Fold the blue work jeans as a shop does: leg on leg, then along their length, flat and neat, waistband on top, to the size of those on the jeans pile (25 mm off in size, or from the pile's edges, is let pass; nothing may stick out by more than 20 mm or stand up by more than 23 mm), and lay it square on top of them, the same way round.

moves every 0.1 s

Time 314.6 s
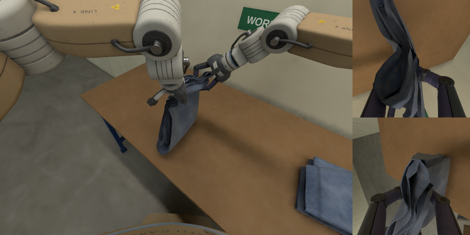C550 R523587365443574536556567450007t500490643i500513645e593529292 L504588344509583555430466562007t500514644i500491643e447521299 E503549

R500481498e497485501 L499480498e501488501
R500483499e497487501 L499482498i500538474e501489501
R499487499e497491502 L499487498t500471483e501490502
L499493498500500500500
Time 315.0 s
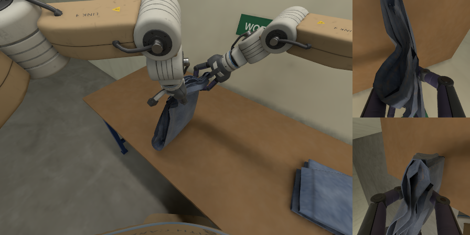C550 R523588365443574536556567450007t500490643i500513645e593529293 L504588344508583555430466562007t500514644i500490643e447522299 E503549

Li500539473
hold
hold
hold
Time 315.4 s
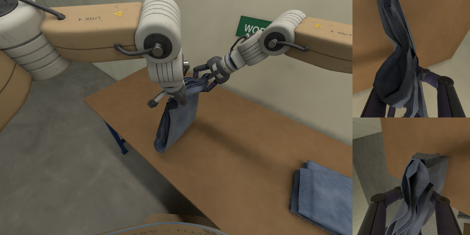C550 R523589365443574536556567450007t500490643i500513645e593531293 L504590344508583555430466562007t500514644i500490643e447524299 E503549

hold
hold
hold
hold
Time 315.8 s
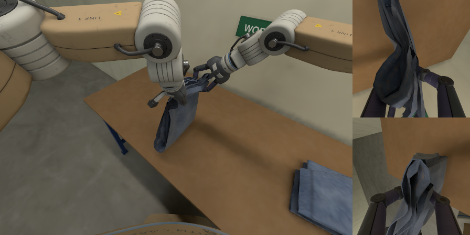C550 R523589365443574536556567450007t500490643i500513645e593531293 L504589344508583555430466562007t500514644i500490643e447524300 E503549

hold
hold
hold
hold
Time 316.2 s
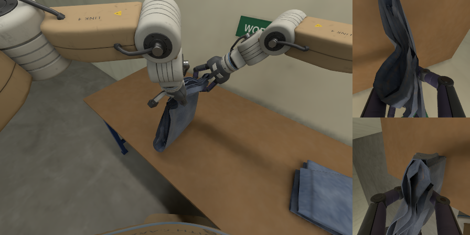C550 R523589365443574536556567450007t500490643i500513645e593531293 L504589344508583555430466562007t500514644i500490643e447524300 E503549

hold
hold
hold
hold
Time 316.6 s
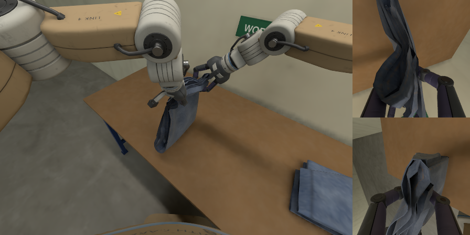C550 R523589365443574536556567450007t500490643i500513645e593531293 L504589344509583555430466562007t500514644i500490643e447524300 E503549

hold
hold
hold
hold
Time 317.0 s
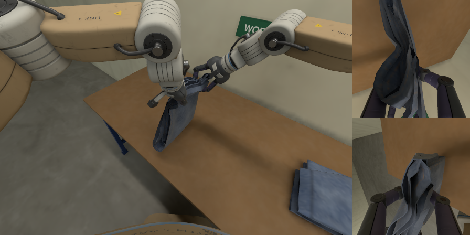C550 R523589365443574536556567450007t500490643i500513645e593531293 L504589344508583555430466562007t500514644i500490643e447524300 E503549

hold
hold
hold
hold
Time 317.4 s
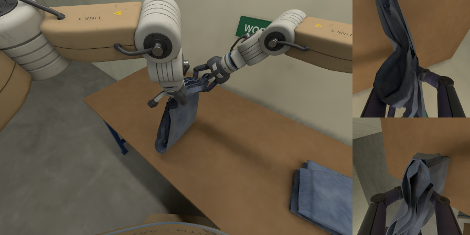C550 R523589365443574536556567450007t500490643i500513645e593531293 L504589344509583555430466562007t500514644i500490643e447524300 E503549

hold
hold
hold
R500495498501501500500 L499494498500500499500
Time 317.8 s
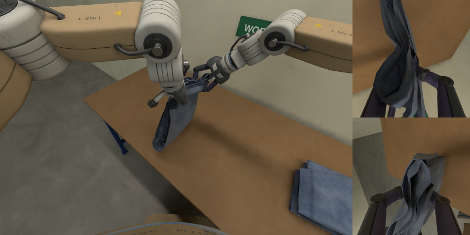C550 R523589365443574536556567450007t500490643i500513645e593531293 L504589344508583555430466562007t500514644i500490643e447524300 E503549

R500492498502501500500 L499491499e498492498
R499491499502501500500 L498489499499500499500e498491498
R499491499 L498489499499500499500e497492498
R499491500501501500500 L498490501499500499500e497492498
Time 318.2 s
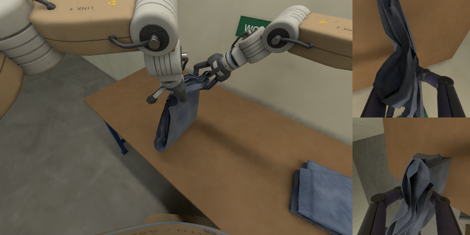C550 R523586366444573538555568451007t500490643i500513645e594530292 L504586345510584554429468563007t500514644i500490643e446521299 E503549

R499490500501502500500 L497489501499501499500e496491498
R499490500501502500500 L497489501499501499500e496492498
R499490500501502500500 L497489501499502499500e497490497
R499489500501502500500 L497489501499502500500e498491497
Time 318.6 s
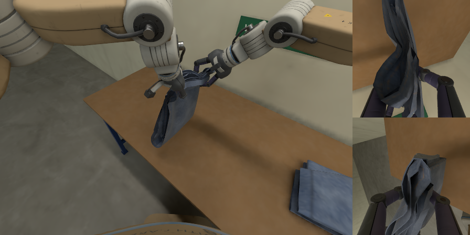C550 R523584366445573540554568450007t500490643i500513645e594528292 L503583346512585552430470565007t500514644i500490643e444516298 E503549

R500489500501503500500 L498488502499502500500e499492497
R500490501501503500500 L498489502499502500500e499492497
R500491501501503500500 L497489502499503500500e499492497
R500491501500504500500 L497490503499503501500e500493497
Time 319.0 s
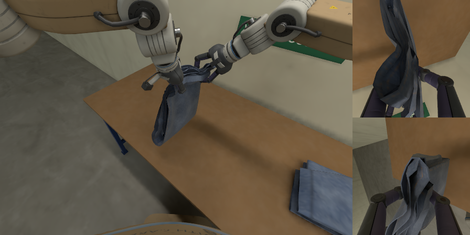C550 R523579368446573543551569448007t500490643i500513645e593526292 L503579348513586550433471568007t500514644i500490644e443512296 E503549

R500491501500504500500 L497490504500503501500e501494497
R501491501500504500500 L497491504500504502500e501493496
R502492500500505500500 L497491505500505502500e503494497
R502492501499507500500 L497490507501506503500e503495497
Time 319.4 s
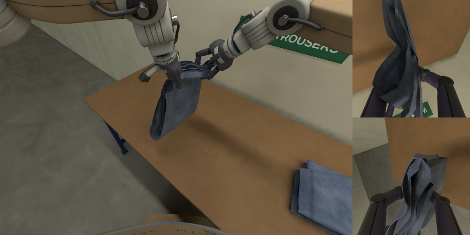C550 R524576369449573546547568444007t500490643i500513645e593524292 L502576351514587548438470572007t500514644i500490644e444509295 E503549

R502492501499508500500 L497491507501507504500
R503492501498508500500 L497492508501508505500
R503492500497508500500 L498492509502509505500
R503493500497509500500 L497492509503510506500
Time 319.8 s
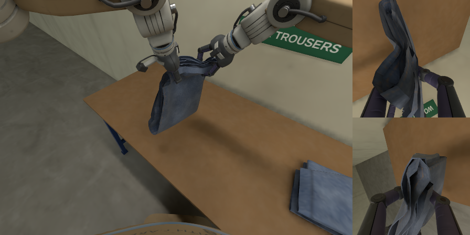C550 R525574370454575549540566436007t500490643i500513645e590522292 L501574355514587547449465579007t500514644i500490643e445508293 E503549

R502493500497510501500 L497493510503510506500
R503493500497510501500 L497493510503509506500
R502494500498509501500 L498494509503509506500
R502495500497509501500 L498494510503509506500
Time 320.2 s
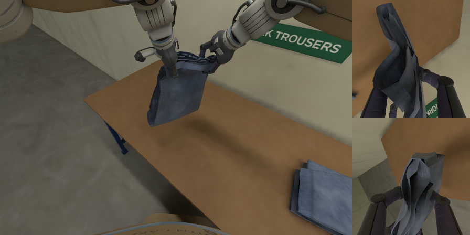C550 R527572371460576551531564429007t500490643i500513645e588520292 L500572360513586548463459583007t500514644i500490643e448507293 E503549

R502495499497509502500 L498494510503509505500
R501494499497509503500 L497494510504509506500
R501495499497509503500 L497495510504509506500
R501495498497509503500 L498495510505509506500
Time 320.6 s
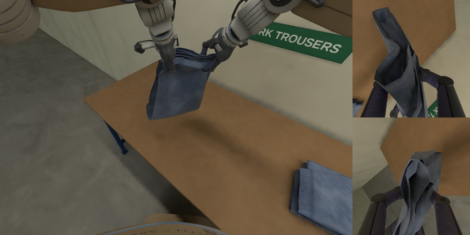C550 R527570372464577552518561423007t500490643i500513645e586519292 L500570365513586550479453586007t500514644i500491643e451507292 E503549

R501495498496509504500 L498495510505509506500
R501496499496510504500 L499495511505509506500
R500497499497510504500 L499496511506509506500
R499497499497510504500 L499498511506509506500t500470482
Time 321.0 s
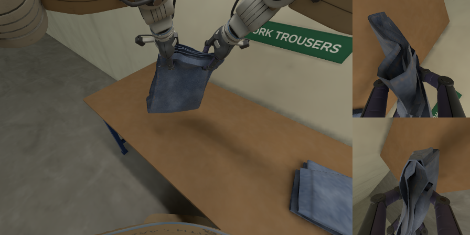C550 R528569372467578553501556417007t500490643i500513645e583519292 L500569372512583555498445584007t500514644i500491643e454508292 E503549

R499497500497509504500 L499498512506508505500
R499498501497510504500 L499498513506508505500
R499498501497510504500 L500498513506508505500
R499498502497510504500 L500498514507508504500
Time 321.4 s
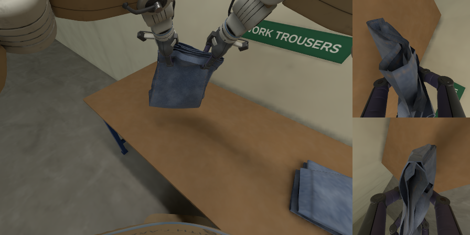C550 R528569374470579553486552416007t500490643i500513645e580519292 L500569379513580559512439579007t500514644i500491643e456511292 E503549

R499498502497510504500 L500498513507508504500
R498498502498510504500 L500498513507508504500
R498498501498510504500 L500498512507507503500e503516506
R498498501498510504500 L500498511507506502500e501515506
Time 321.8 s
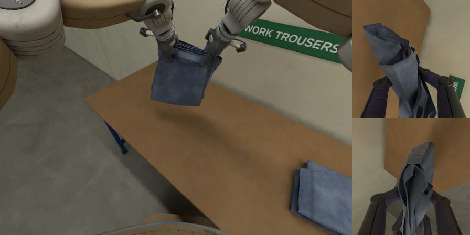C550 R528569376474580554470547417007t500490643i500513645e575519292 L501569385517575564525434570007t500514644i500491643e457515294 E503549

R497498500498509504500 L499499510507506502500
R496498498499509504500 L499498508506506502500
R496498497499509504500 L498498506506506502500
R497498496499508504500 L499497505506506502500
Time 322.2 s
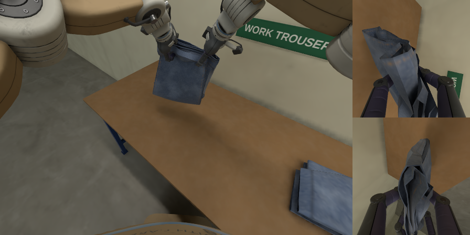C550 R526569377477580555456542421007t500490643i500513645e571520292 L501569390521570569533429562007t500514644i500491643e455516295 E503549

R496498496499508504500 L499498504505506501500
R496498496500508503500 L499498504504505501500
R495498496500508503500 L499498504504505501500
R496499496500507503500 L499498503505505500500
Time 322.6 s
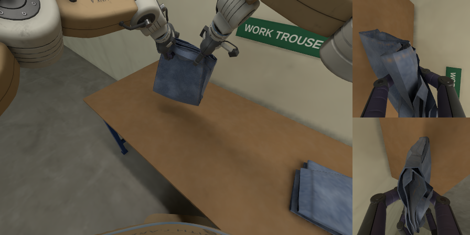C550 R524569377479579557445539426007t500490643i500513645e569520292 L502569393525566571540426555007t500514645i500491643e453518296 E503549

R496499496500507503500 L499498503505505500500
R496498496500507503500 L500498503504505500500
R496498496500506503500 L500498502503504500500
R497498496500506503500 L500498501503504500500
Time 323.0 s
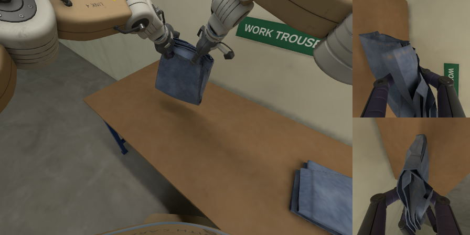C550 R523569377482579559436536432007t500490643i500513645e567520292 L502569396530563572544424548007t500514645i500491643e450519297 E503549

R497498496500505503500 L500498501503504500500
R497498496500505502500 L499498501503504500500
R498499496501505502500 L499498501503504500500
R498498496501505502500 L500498500503503500500
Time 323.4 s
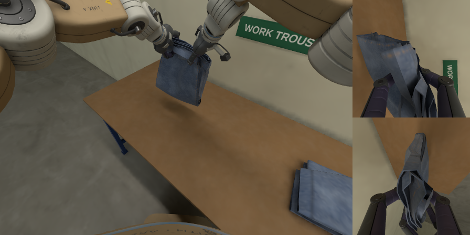C550 R521569376484578560429533437007t500490643i500513645e566521292 L502569397534560572547423542007t500514645i500491643e448520298 E503549

R498498496500505502500 L501498500503503500500
R498498495500504502500 L500497500502503500500
R498498495501503502500 L499497499502502500500
R499499496500502501500 L500498498
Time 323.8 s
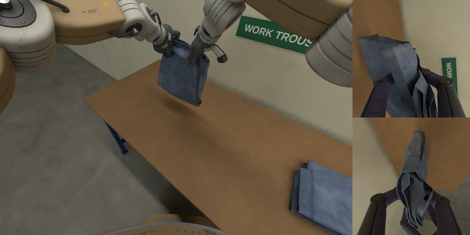C550 R520569376485578561425532442007t500490643i500513645e565521292 L502569398537559572549422539007t500514645i500491643e447520298 E503549

R500499496500501500500 L500498498
hold
hold
hold
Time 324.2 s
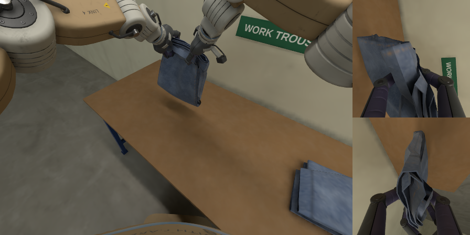C550 R520569376486578561424531443007t500490643i500513645e564521292 L503569398537558572549422538007t500514645i500491643e447521298 E503549

hold
hold
hold
hold
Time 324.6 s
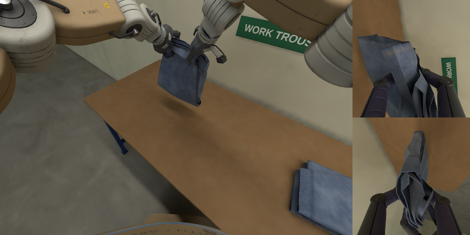C550 R520569376486578561424531443007t500490643i500513645e564521292 L503569398537558572549422538007t500514645i500491643e447521298 E503549

hold
hold
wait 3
Ri500457469
hold
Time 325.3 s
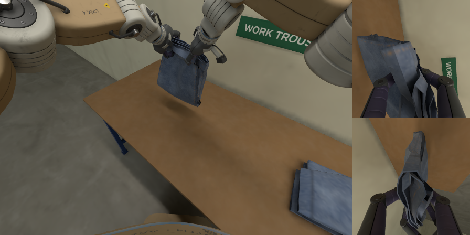C550 R520569376486578561424531443007t500490643i500513646e564521292 L503569398537558572549421538007t500514645i500491643e447521298 E503549

hold
hold
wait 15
B500499497
B500497491
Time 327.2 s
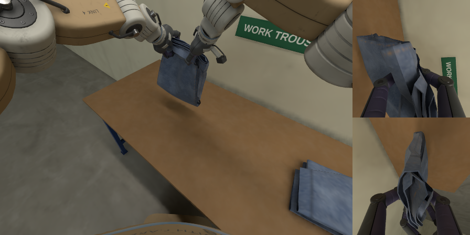C550 R520569376486578561424532443007t500490643i500513646e564521292 L503569398537558572549421538007t500514645i500491643e447521298 E503549

B500494482
B500491473
B501488466
B501486458
